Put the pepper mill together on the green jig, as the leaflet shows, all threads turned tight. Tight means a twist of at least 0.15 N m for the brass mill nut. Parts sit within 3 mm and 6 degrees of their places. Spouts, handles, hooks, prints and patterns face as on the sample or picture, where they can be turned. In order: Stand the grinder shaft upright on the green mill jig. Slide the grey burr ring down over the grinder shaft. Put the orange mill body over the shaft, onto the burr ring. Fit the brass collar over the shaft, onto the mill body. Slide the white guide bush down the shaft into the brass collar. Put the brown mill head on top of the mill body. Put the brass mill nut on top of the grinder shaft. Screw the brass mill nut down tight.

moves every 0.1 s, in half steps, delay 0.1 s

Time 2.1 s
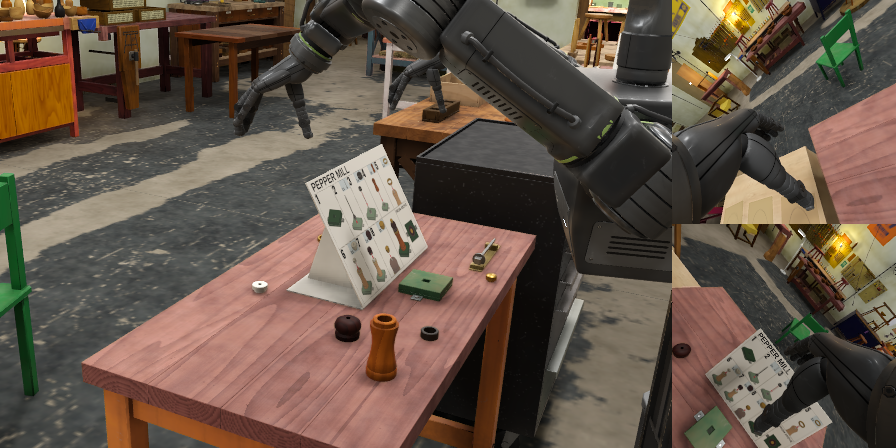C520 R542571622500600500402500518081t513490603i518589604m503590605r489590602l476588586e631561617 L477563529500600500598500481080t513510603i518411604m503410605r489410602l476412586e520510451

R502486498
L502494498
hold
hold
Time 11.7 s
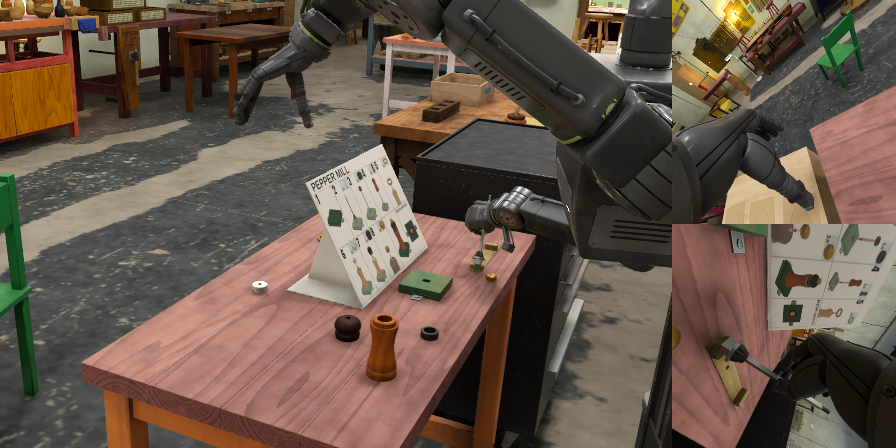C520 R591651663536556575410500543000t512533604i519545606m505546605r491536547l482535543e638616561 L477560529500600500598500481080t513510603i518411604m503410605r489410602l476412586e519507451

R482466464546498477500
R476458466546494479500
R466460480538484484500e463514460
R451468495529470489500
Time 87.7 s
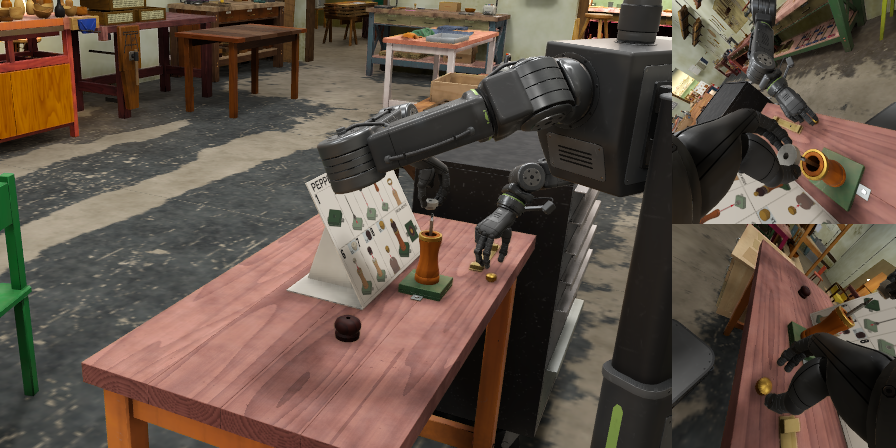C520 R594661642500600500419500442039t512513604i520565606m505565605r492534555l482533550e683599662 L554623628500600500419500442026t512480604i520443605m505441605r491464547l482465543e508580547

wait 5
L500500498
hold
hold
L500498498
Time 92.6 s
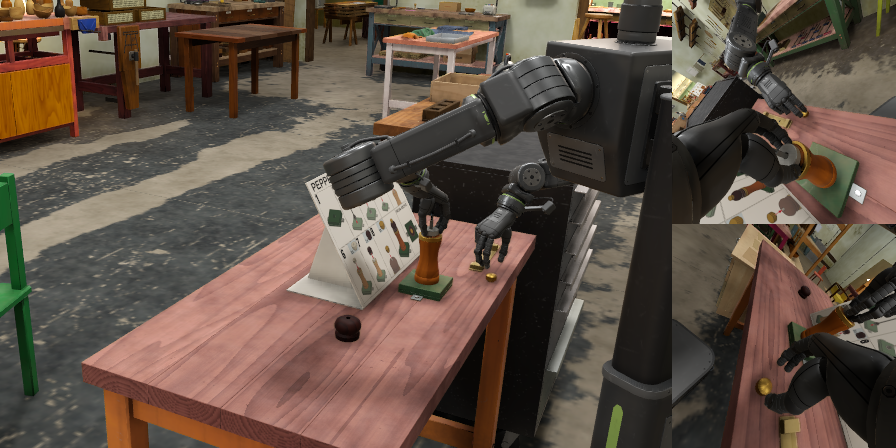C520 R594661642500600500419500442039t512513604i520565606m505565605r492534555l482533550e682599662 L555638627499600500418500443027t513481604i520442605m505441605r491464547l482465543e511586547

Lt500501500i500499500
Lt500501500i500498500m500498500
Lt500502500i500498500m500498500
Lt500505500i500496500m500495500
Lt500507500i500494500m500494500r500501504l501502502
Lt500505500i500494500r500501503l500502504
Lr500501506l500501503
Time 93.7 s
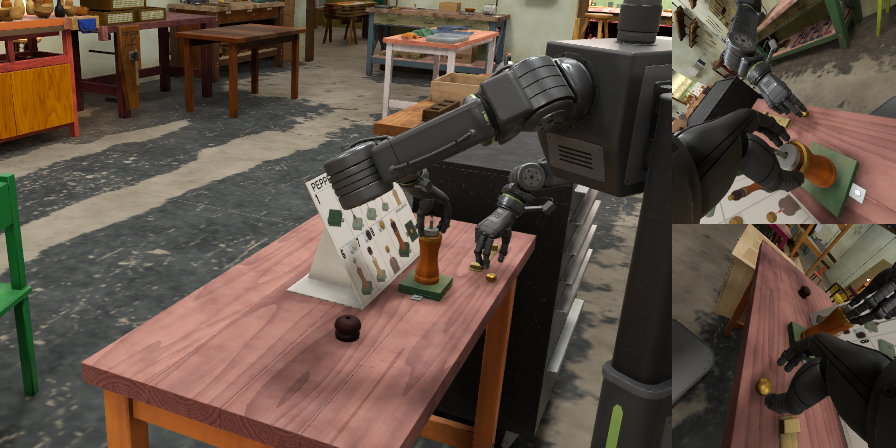C520 R594661642500600500419500442039t512513604i520565606m505565605r492534555l482533550e682599662 L555638627499600500418500443043t512489604i520433605m505433605r492466554l482467549e511586547

L500472502r500500501
L500470502
hold
hold
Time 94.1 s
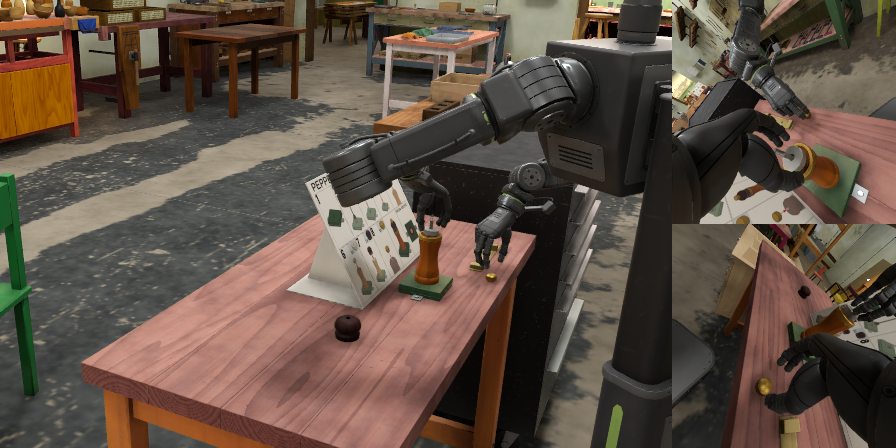C520 R594661642500600500419500442039t512513604i520565606m505565605r492534555l482533550e682599662 L555635628499600500418500442043t512489604i520433605m505433605r492466555l482467549e510585547

Ll500500501
L502498498t500498500i500502500m500501500
Lt500492500i500507500m500507500
Lt500488500i500512500m500512500
Lt500488500i500512500m500512500
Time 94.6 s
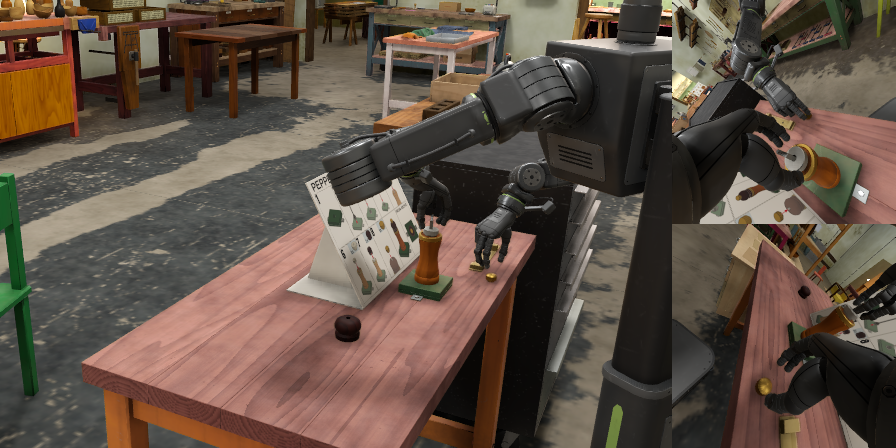C520 R594661642500600500419500442039t512513604i520565606m505565605r492534555l482533550e682599662 L555634628499600500418500442039t513487604i520435605m505435605r492466555l482467550e510585547

Lt500489500i500511500m500510500
Lt500497500i500501500m500502500l501500499
Lt500501500i500501500m500501500l501500500
Lt500498500i500502500m500502500
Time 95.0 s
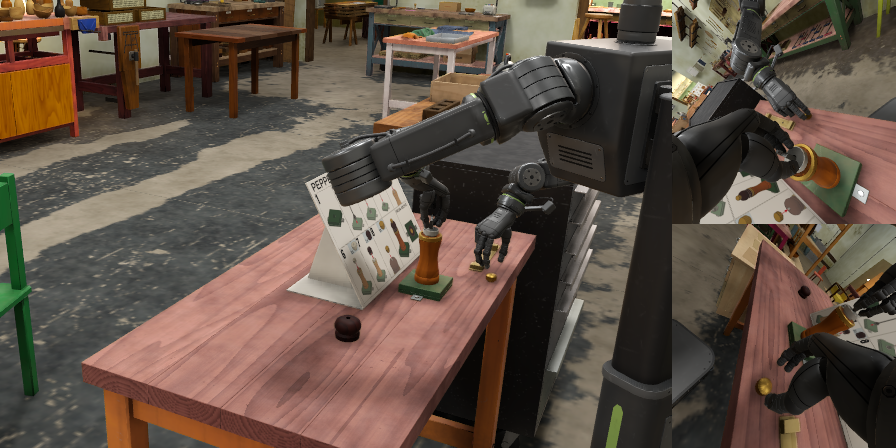C520 R594661642500600500419500442039t512513604i520565606m505565605r492534555l482533550e682599662 L555634628499600500418500442015t513474605i520447605m505447605r492466555l482467550e510585547

Lt501495499m500503499
Lt500499500i500501500m500501500
Lt500498500i500501500m500501500
L500504498t500493498i499503499m500503499r500500499l500500499
L500510498t500499500i500501500m501500500r501500500l500501500
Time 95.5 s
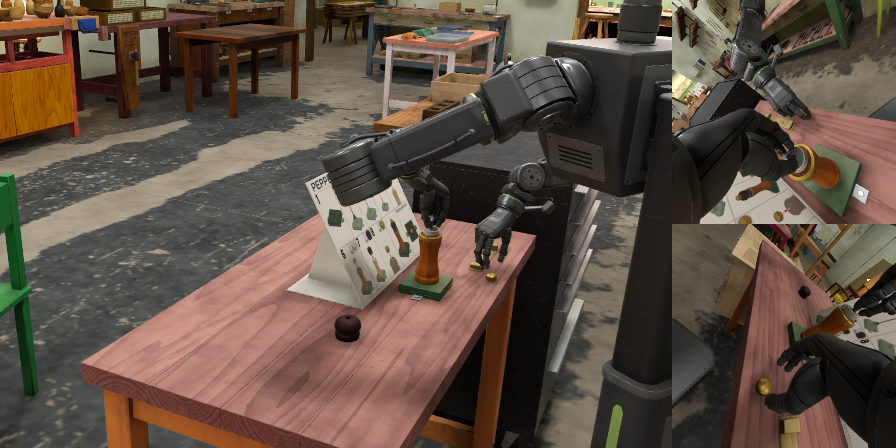C520 R594661642500600500419500442039t512513604i520565606m505565605r492534555l482533550e682599662 L555634628499600500418500443011t513473604i520449605m505449605r492466556l482467550e510585547

L502516498r500500501
L502520498m500499501r500500501
L502522498t500503501
L500524498l500499500
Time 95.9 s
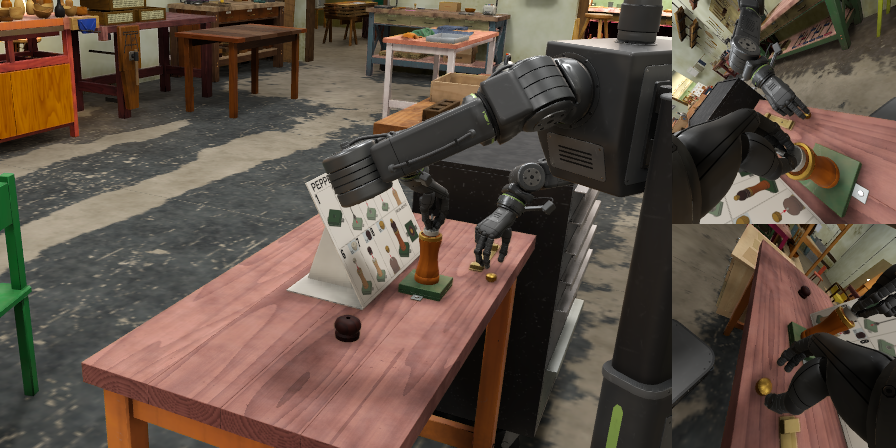C520 R594661642500600500419500442039t512513604i520565606m505565605r492534555l482533550e682599662 L555636628499600500418500443006t513470604i520451605m506450604r492466556l482468550e510586547

L500526498t499503501i501498501m500499501
L500528498t499504501i501497501m500498501
L500530498
L500530498498500498500t499504501i501496501
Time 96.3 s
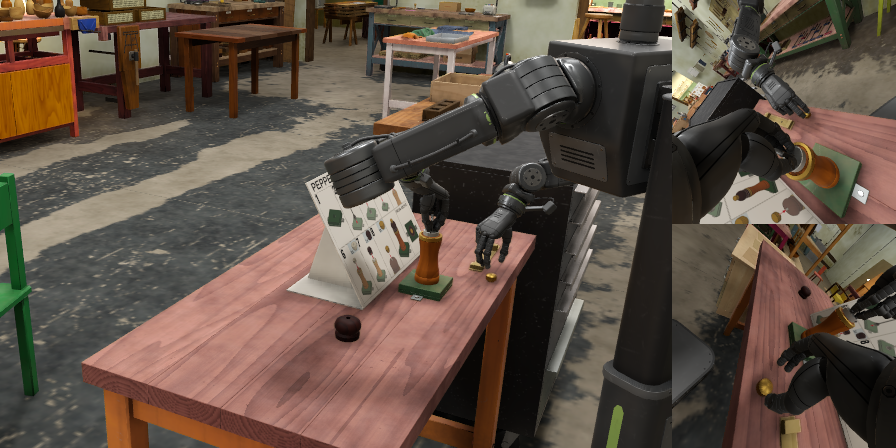C520 R594661641500600500419500442039t512513604i520565606m505565605r492534555l482533550e682599662 L555636628499600501418500442006t513470604i520451605m505450605r492466556l482467550e510586547

Lt499505502
L500528498i501495502
L500518498t500501501i500498501m500500501r500500499
L500504498t500497499i499500500m500502499l500500499
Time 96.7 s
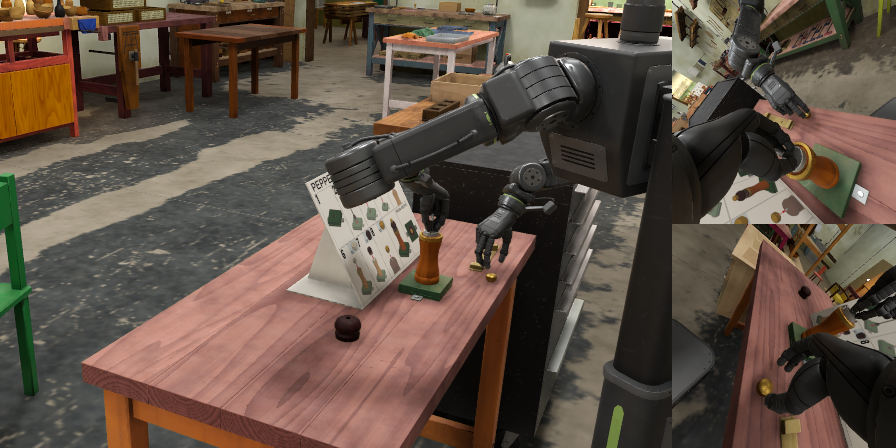C520 R594661641500600500419500442039t512513604i520565606m505565605r492534555l482533550e682599662 L555636628499600500418500442006t513470604i520451605m505450605r492466556l482467550e510586547

L500480498t500499500i500499500m500500499
L500452498t500503500i500495500m500496500
L502428498t500508501i501493501m500492501l500500501
L504420496t500508501i501493501
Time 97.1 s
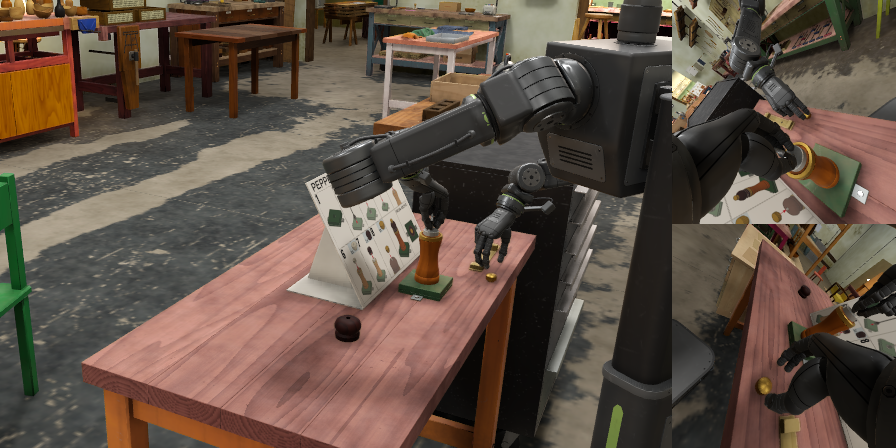C520 R593661642500600500419500442039t512513604i520565606m505565605r492534555l482533550e682599662 L555634628500600499418500442007t513470604i519450605m505450604r492466555l482467549e510585547

L504438496
hold
hold
hold
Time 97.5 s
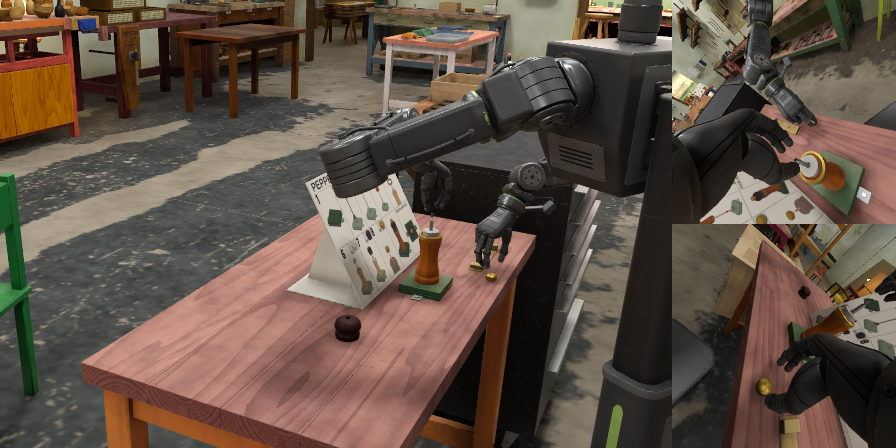C520 R594661642500600500419500442039t512513604i520565606m505565605r492534555l482533550e683599662 L555624628500600500418500442021t513477604i520443606m505444605r492466555l482467550e508582547

hold
hold
L500488496t500504500i500496500m500496500
L495480488t500503500i500498500m500498500
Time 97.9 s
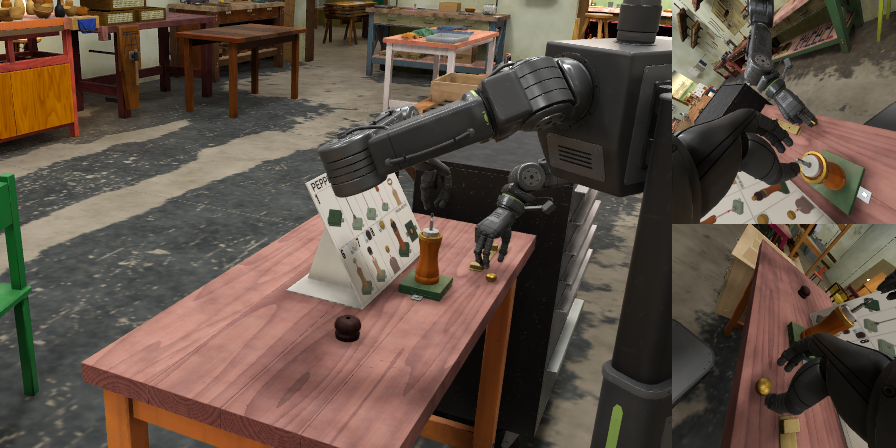C520 R594661642500600500419500442039t512513604i520565606m505565605r492534555l482533550e682599662 L555623628500600500418500442021t513478605i520443606m505444605r492466555l482467550e508581547

L476478466502500500500t500508500i500493500m500493500
L457484440t500511500i500489500m500489500
L438492414502500500500t500516500i500485500m500484500
L427496399t500516500i500485500m500485500
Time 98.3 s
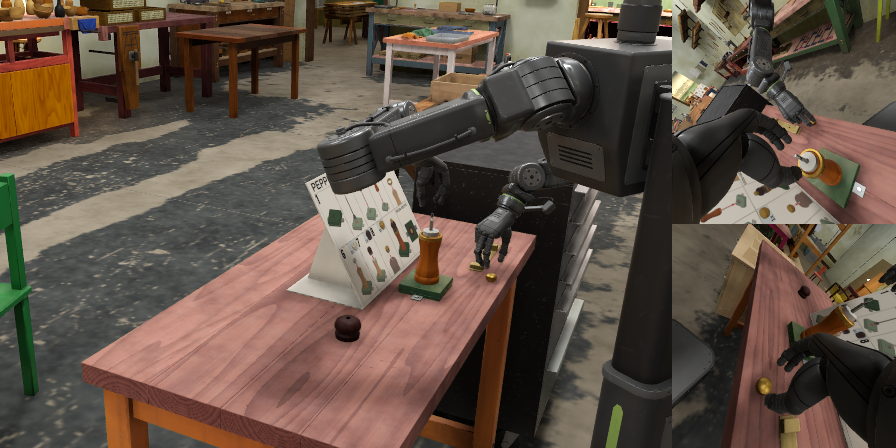C520 R594661642500600500419500442039t512513604i520565606m505565605r492534555l482533550e682599662 L552620624500600500418500442036t513485605i520436606m505436605r492466555l482467550e507578542

L420498390502500500500t500511500m500490500
L418500388502500502500
L418506388502500502500
L418516390502500502500
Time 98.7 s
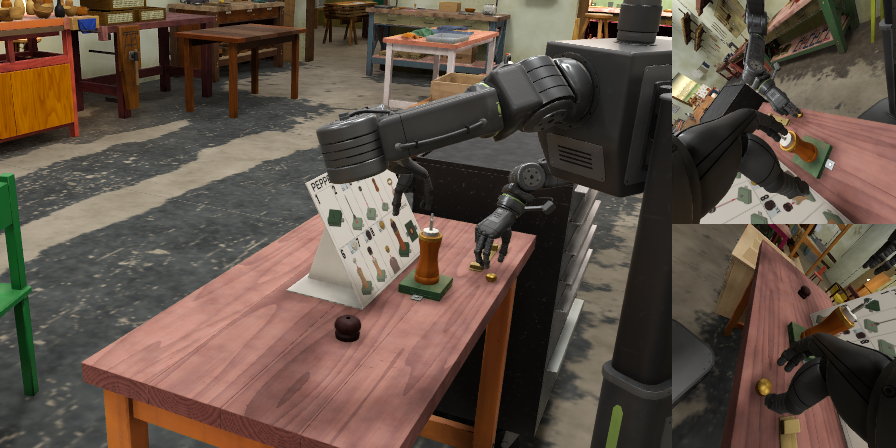C520 R594661642500600500419500442039t512513604i520565606m505565605r492534555l482533550e682599662 L539620607500600502418501442066t513500605i520422606m505422605r492466555l482467550e507568523

L422536396
L427556403502500500500
L436580414
L443598424502500502500
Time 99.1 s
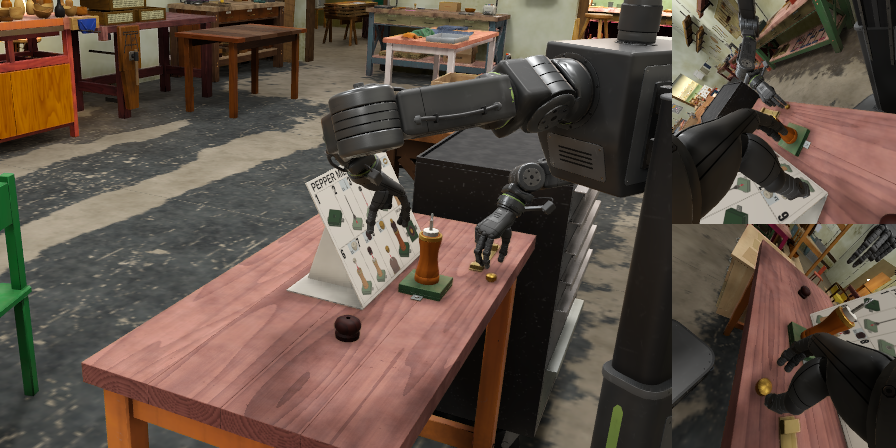C520 R594661642500600500419500442039t512513604i520565606m505565605r492534555l482533550e682599662 L526625591500600504418502442066t513501605i520421606m505421605r492466555l482467550e511555509

L450610431
L455612436
L459606438502500502500
L462594442
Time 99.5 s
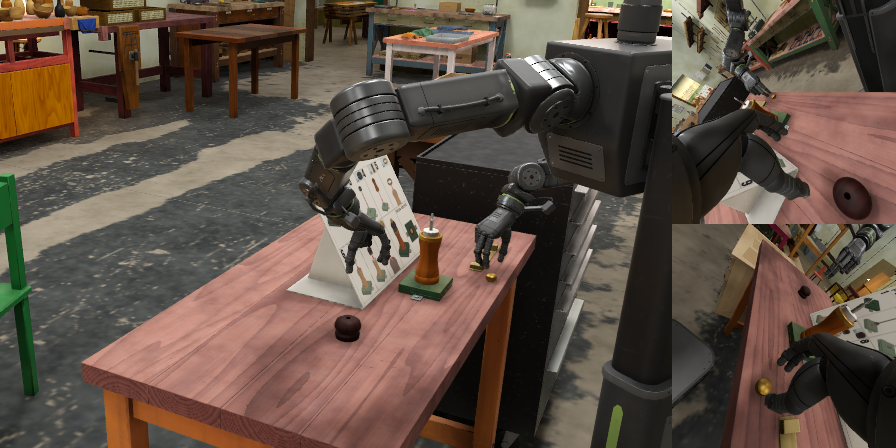C520 R593661642500600500419500442039t512513604i520565606m505565605r492534555l482533550e682599662 L516644578500600505418503442066t513501605i520421606m505421605r492466555l482467550e512557508

L471572453
L478548466
L490526481
hold
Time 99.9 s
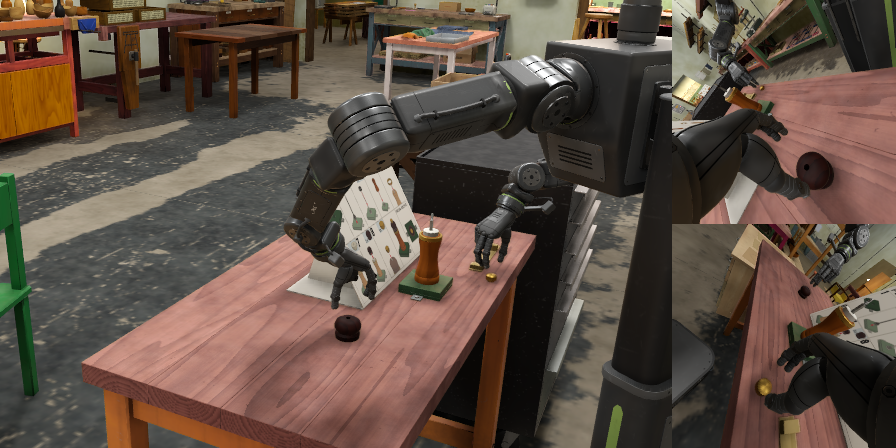C520 R593661642500600500419500442039t512513604i520565606m505565605r492534555l482533550e682599662 L511655572500600506418504442066t513501605i520421606m505421605r492466555l482467550e512561509

L500504496500500502500
hold
hold
hold
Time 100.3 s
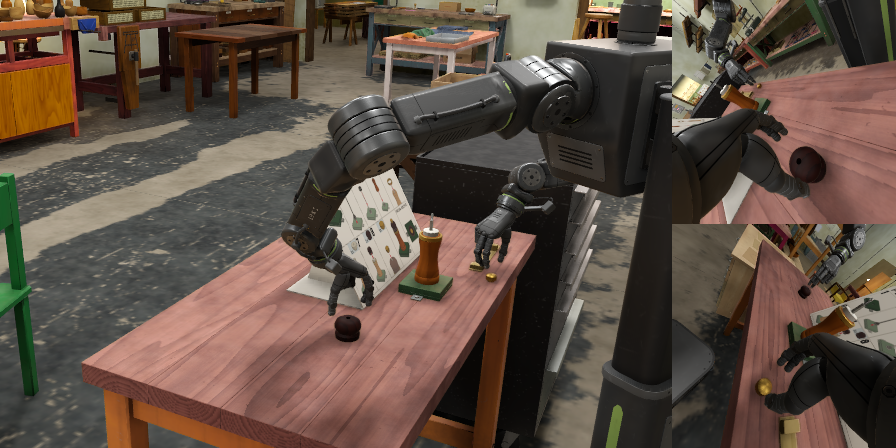C520 R594661642500600500419500442039t512513604i520565606m505565605r492534555l482533550e682599662 L510656570500600506418503442066t513501605i520421606m505421605r492466555l482467550e512561509

L504506502
L504516502
L504532502
L502546502
L502552502
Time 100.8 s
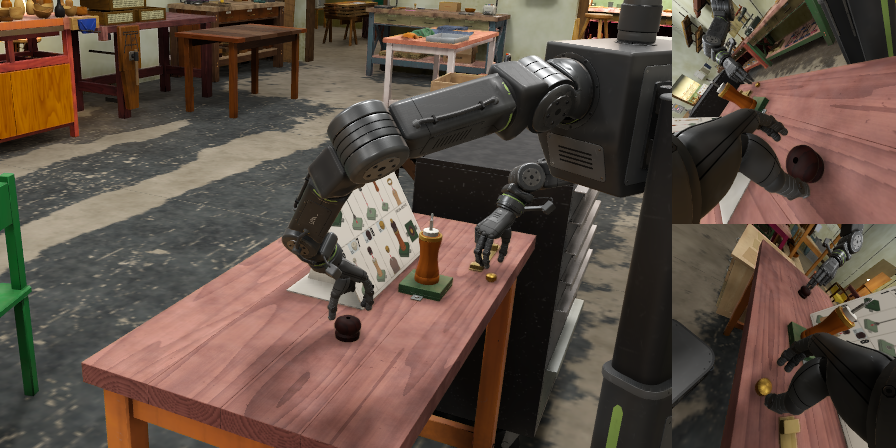C520 R594661642500600500419500442039t512513604i520565606m505565605r492534555l482533550e682599662 L511660571500600506418503442066t513501605i520421606m505421605r492466555l482467550e512563510

L502550502t500498500i499501500m500503500e498538522
L502542500t500496500i499503500m500505500
L502530500t500496500m500505500
Lt500496500i500503500m500505500
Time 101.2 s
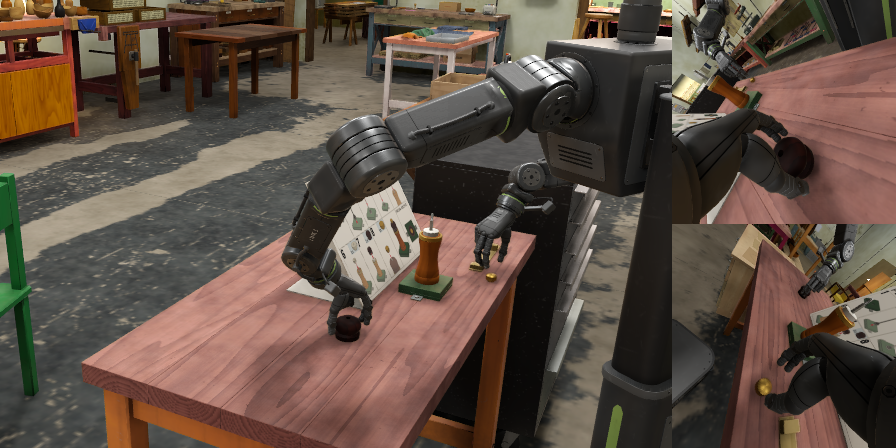C520 R593661642500600500419500442039t512513604i520565606m505565605r492534555l482533550e682599662 L510668571500600506418503442061t513498605i520423606m505425605r492466555l482467550e512569513

Lt500496500i500503500m500505500
Lt500496500i500503500m500505500
L502500500t500496500i500503500m500505500
Lt500496500i500503500m500505500
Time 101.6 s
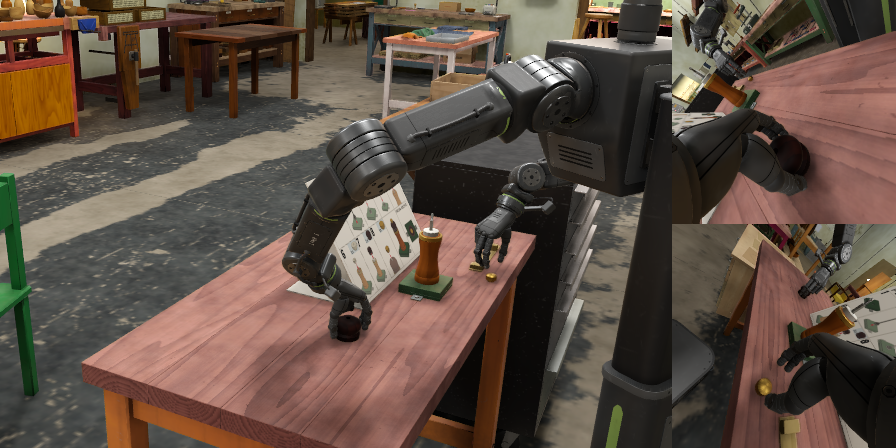C520 R594661642500600500419500442039t512513604i520565606m505565605r492534555l482533550e682599662 L511669571500600506418503442051t513493605i520427606m505431605r492466555l482467550e512571514

Lt500496500i500503500m500505500
Lt500496500i500503500m500505500
Lt500496500i500504500m500505500
Lt500501500i500504500m501500500
Li500504500
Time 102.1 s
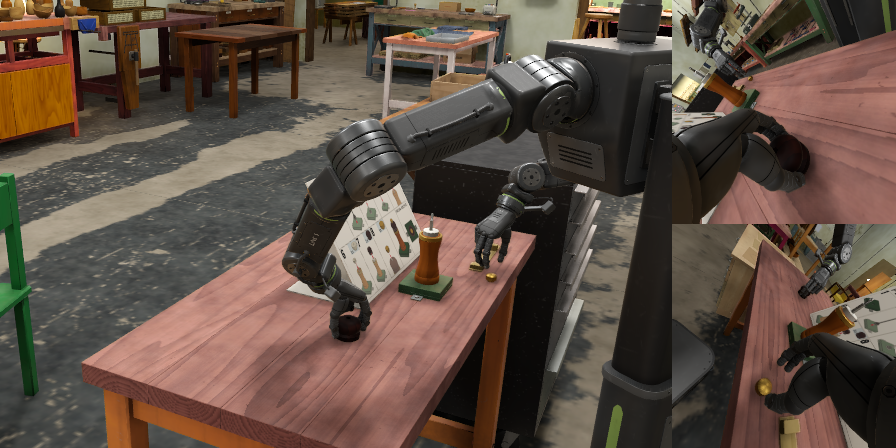C520 R593661642500600500419500442039t512513604i520565606m505565605r492534555l482533550e682599662 L510669571499600506418503442044t513490605i519431606m505436606r492466555l482467550e512571514

Li500505500m500499500
Li500505500
Li500506500
Lt500499500i500502500m500501500
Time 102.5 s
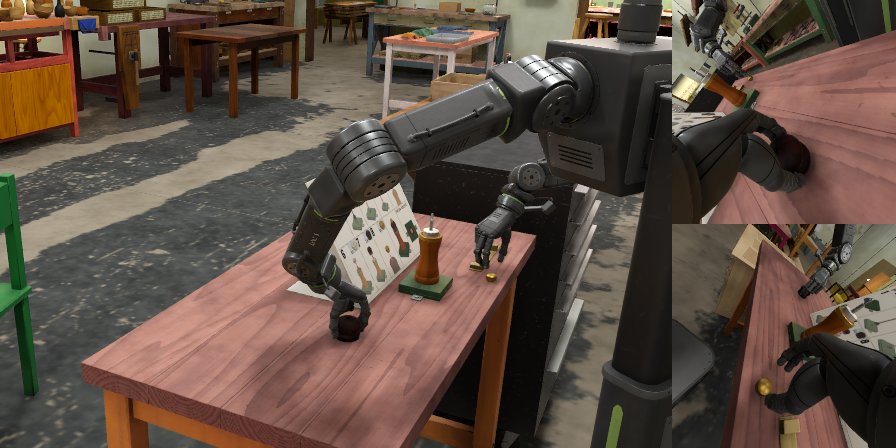C520 R593661642500600500419500442039t512513604i520565606m505565605r492534555l482533550e682599662 L510669571499600506418503442043t513491605i520436606m505435606r492466555l482467550e512571514

Lt500491499i500503499m500504499l500500499
Lt500490499r500500498l500500498
Lt501490499i500505499m500504499
Lt501491499i500506499m500505499r500500497l501500498
Lt501490499i499507499m500506499l501500498
Lt501488499i499508499m500506499r500500498
Lt501487499m500507499r500500498l500500498
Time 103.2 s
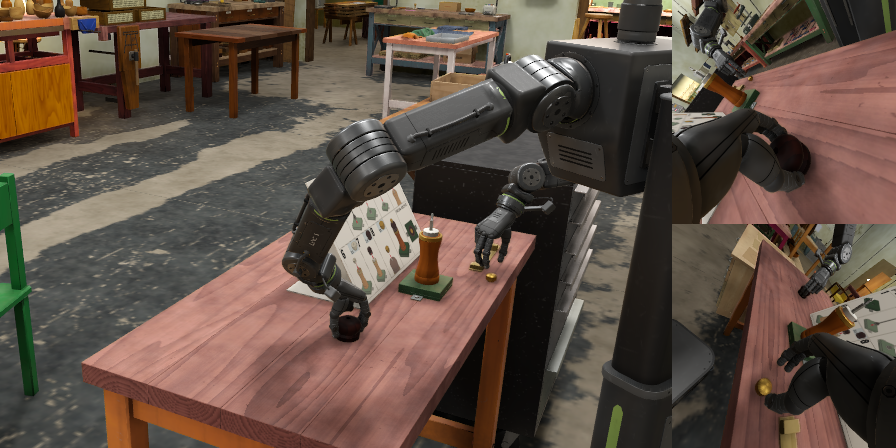C520 R594661642500600500419500442039t512513604i520565606m505565605r492534555l482533550e682599662 L510669571499600506418503442039t513489604i520438605m505438605r492466552l482467547e512571514

Lm500506499r500500498
Lr500500498l500500498
Lr500500498
L502492500r500499498l500499498
L502480500
L504454504
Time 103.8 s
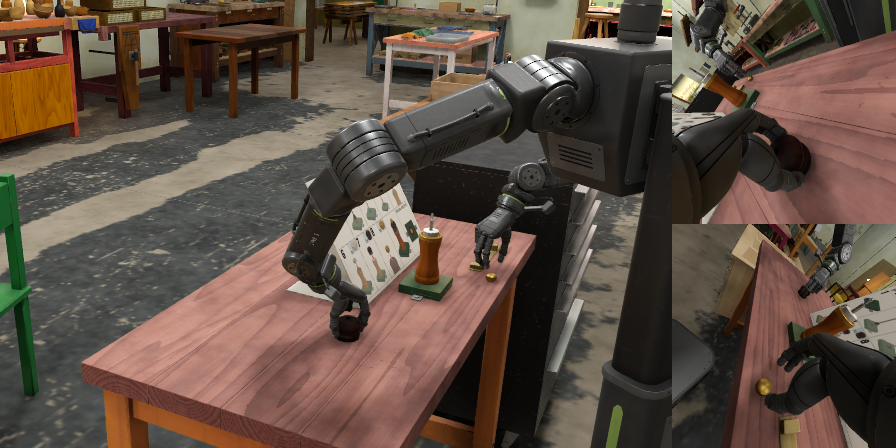C520 R594661642500600500419500442039t512513604i520565606m505565605r492534555l482533550e682599662 L510669571500600506418503442038t513489604i520438606m506438606r492466549l482467545e512571514

L511424511
L521398524m499506498r499499499l500499499
L534382539
L544378552t502485498i499508498m500507497
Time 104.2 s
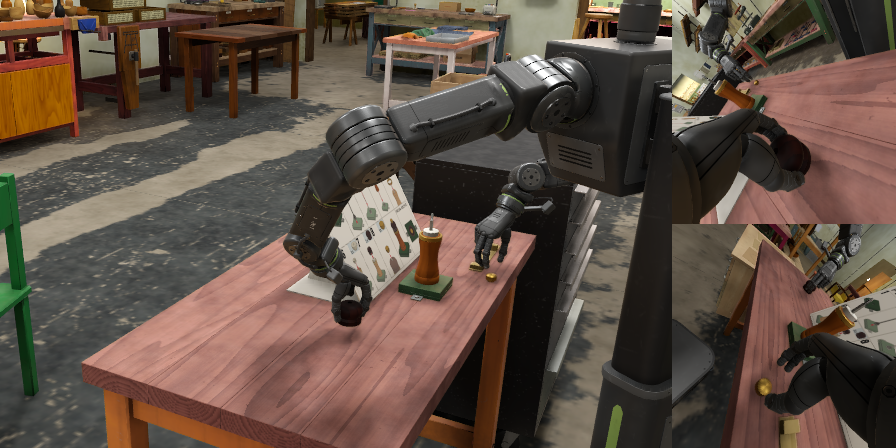C520 R593661642500600500419500442039t512513604i520565606m505565605r492534555l482533550e682599662 L511659573499600506418503442038t513489604i520438606m505438606r492465548l482466544e511564511

L551378563t502483497i499509498m500508497r500499499
L560388572t502482497i499510498
L570404585t501482497i499509498
L579426596
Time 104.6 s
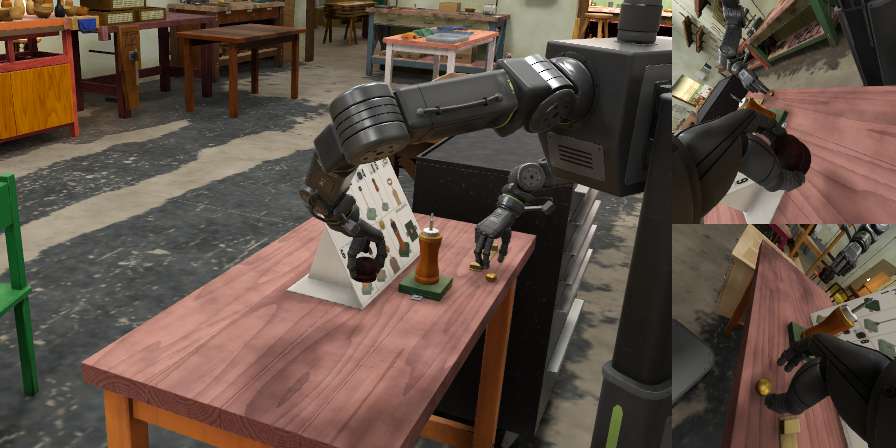C520 R594661642500600500419500442039t512513604i520565606m505565605r492534555l482533550e682599662 L519640582499600506418502442038t513489604i520438605m505438605r491464547l482465543e512556508

L586448605
L588460611
L591460613500500500500e479572585
L588452611e480564597
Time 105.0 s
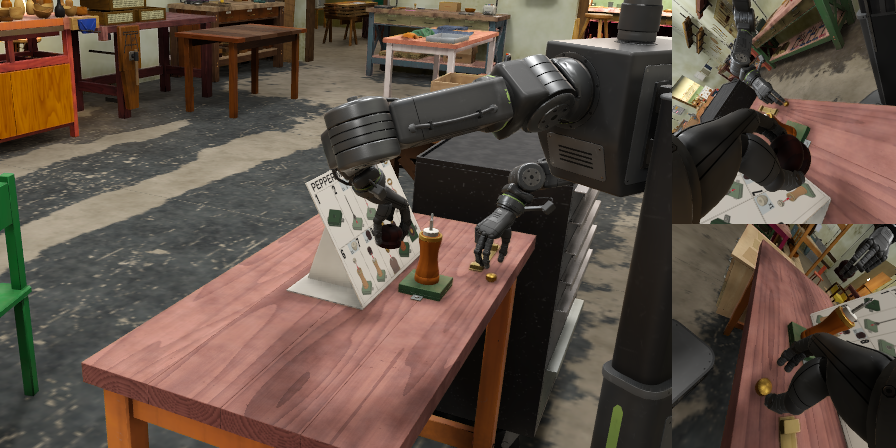C520 R594661642500600500419500442039t512513604i520565606m505565605r492534555l482533550e682599662 L532630598499600505418502443038t513489604i520438605m505438605r492464547l482465543e509563515

L586442607
L583448602
L581468598
L569492583
